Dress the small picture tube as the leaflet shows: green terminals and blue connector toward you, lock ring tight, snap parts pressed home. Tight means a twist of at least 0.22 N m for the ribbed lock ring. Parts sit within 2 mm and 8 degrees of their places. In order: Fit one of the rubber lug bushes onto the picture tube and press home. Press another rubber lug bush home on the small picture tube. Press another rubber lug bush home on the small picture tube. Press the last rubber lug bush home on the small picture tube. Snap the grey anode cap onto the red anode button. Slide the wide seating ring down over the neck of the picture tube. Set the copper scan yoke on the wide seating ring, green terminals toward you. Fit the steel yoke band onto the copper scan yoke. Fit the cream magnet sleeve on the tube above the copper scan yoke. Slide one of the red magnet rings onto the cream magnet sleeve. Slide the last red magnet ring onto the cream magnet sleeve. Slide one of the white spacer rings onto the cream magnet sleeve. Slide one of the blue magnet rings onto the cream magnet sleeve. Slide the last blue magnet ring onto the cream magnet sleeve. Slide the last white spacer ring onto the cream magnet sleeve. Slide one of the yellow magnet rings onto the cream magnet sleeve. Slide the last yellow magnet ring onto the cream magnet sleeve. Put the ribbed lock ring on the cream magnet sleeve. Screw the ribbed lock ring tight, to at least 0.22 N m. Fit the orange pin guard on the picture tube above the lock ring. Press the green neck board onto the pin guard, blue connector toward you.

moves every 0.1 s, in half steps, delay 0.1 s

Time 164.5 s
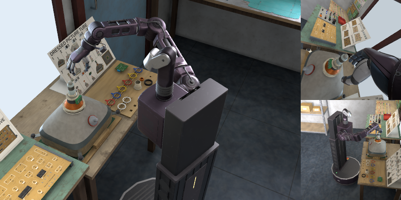C544 R434752558499600498412498452046t513510604i518569605m503569605r490569602l477571592e516719592

R575540582e583538545
R575546582501498498500e582544541
R574550581e583544535
R571556577e577544528
R568560574501498498500e574546522
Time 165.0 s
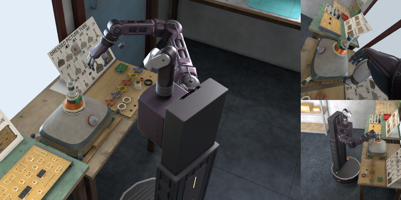C544 R451761576500600498413499451046t513510604i518569605m503569605r490569602l477571592e532727600

R566562573503496499500e571548516
R566564573e569546511
R566568573e565542507
R565572570500498500500
R561574569
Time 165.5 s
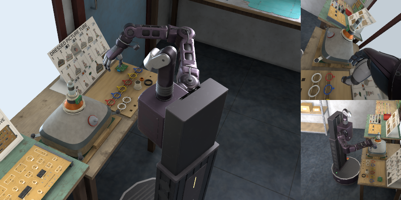C544 R467777594500600499414499449046t513510604i518569605m503569605r490569602l477571592e550738603

R562578567501498498500
R559578565503498499500
R557580563
R556584562503498499500
R553586558501498498500e519530496
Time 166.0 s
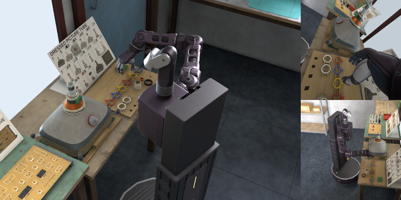C544 R481796610500600499415499448046t513510604i518569605m503569605r490569602l477571592e561748603

R550588555501496498500
R545588551
R537582540
R528572530
R518558519
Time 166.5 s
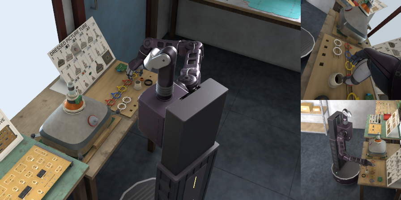C544 R492817622500600499416500446046t513510604i518569605m503569605r490569602l477571592e563757602

R511544509502498501500
R504524502
hold
hold
hold
hold
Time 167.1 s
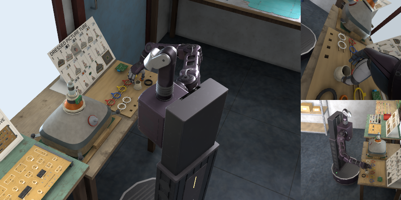C544 R494825625500600500416500445046t513510604i518569605m503569605r490569602l477571592e562761602

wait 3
R498510499501502498500
R498524499
R499534497
R501534498
R501530498e488510501
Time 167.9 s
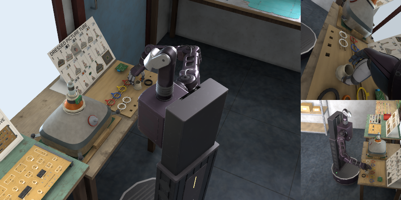C544 R494829625501600500416501446046t513510604i518569605m503569605r490569602l477571592e561763602

R499524497
R499516497
R501512498
hold
hold
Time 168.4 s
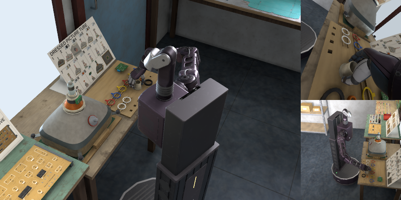C544 R494834625501600500416501446046t513510604i518569605m503569605r490569602l477571592e559765602

hold
Rt500505500i500495500m500495500r500495500l500495500
hold
Rt500505500i500495500m500495500r500495500l500495500
Rt500504500i500495500m500495500r500495500l500495500
Rt500504500i500495500m500495500r500495500l500495500
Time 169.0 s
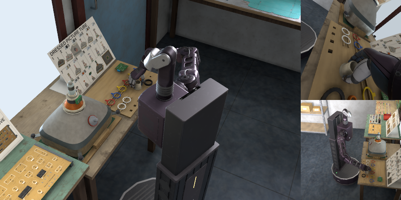C544 R494834625501600500416501446037t513514604i518564605m503564605r490564602l477566592e559765602

Rt500504500i500495500m500495500r500495500l500495500
Rt500504500i500495500m500495500r500495500l500495500
Rt500502500i500498500m500499500r500495500l500495500
Rt501510498i500496499m500498499
Rt501517496i499493498m500497498
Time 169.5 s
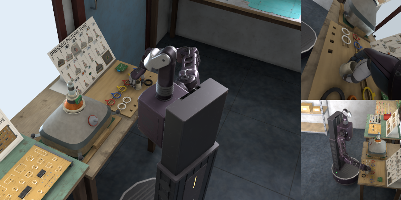C544 R494834625501600500416501446031t513516605i518559606m503560606r490556602l476558592e559765602

Rt501519495i499491497m500496498
Rt501518495i499489497m500493498r500498500l501498500
Rt501517496
hold
hold
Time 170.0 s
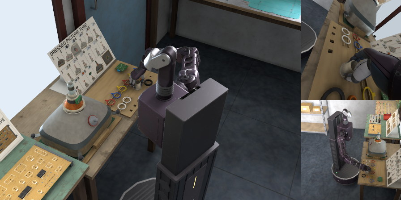C544 R494834625501600500416501446029t513519604i518560605m503560605r490553602l477555592e559765602

hold
R499494497
R499490497
R499482497
R499474497
R496462494
R490450487
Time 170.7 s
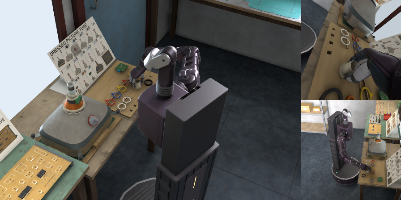C544 R494832625501600500416501446029t513519604i518560605m503560605r490553602l477555592e560764602

R477436472
R467426461
R456418447e503460503
R446412439e493456506
R440412432
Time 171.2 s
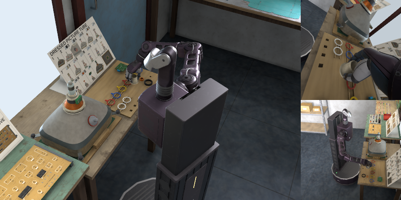C544 R487815617501600501416501446029t513519604i518560605m503560605r490553602l477555592e562754603

R439414429
R438416429
R437418426
R437420426
R437422426e451460502
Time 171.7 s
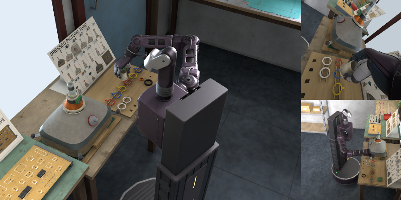C544 R472795600501600501416501446029t513519604i518560605m503560605r490553602l477555592e554746604

R435424425e445456500
R434424422e436450496
R434426422e436452491
R434426422e431452487
R434428422e431454483
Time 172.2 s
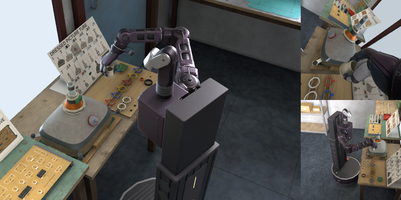C544 R458778585501600501416501446029t513519604i518560605m503560605r490553602l477555592e542737603

R434428422e425450476
R432430422
R431430419
R431434419
R431436419
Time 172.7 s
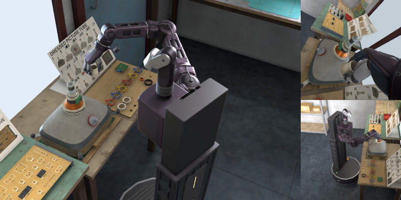C544 R441760565501600500416501446029t513519604i518560605m503560605r490553602l477555592e520724595

R431440419e422456444
R431444419e425458438
R437460424e433468440
R446476434
R459498454
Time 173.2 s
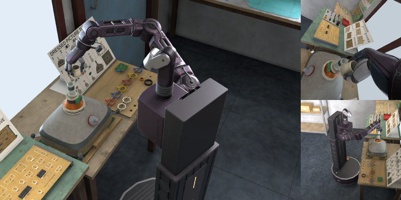C544 R426748548501600500416501446029t513519604i518560605m503560605r490553602l477555592e506716584

R475514472
R490516487
R498508495
Rt500517496m501493498
hold
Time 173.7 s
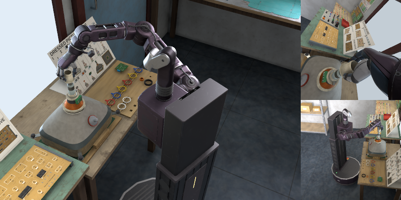C544 R420749542501600500416501446029t513519604i518560605m503560605r490553602l477555592e500717579

hold
R503514499499500502500
R505528498
R505534498501500503500
R503530497
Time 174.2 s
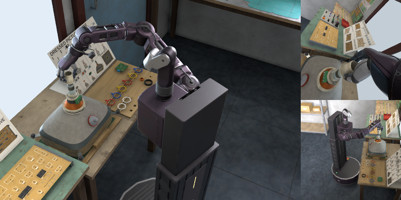C544 R421752542500600500416500446029t512518604i518559605m503560605r490553602l477555592e500718580

R501526498
R501524498
R501532498e499512506
R501540498e499512506
R501544498e499518508
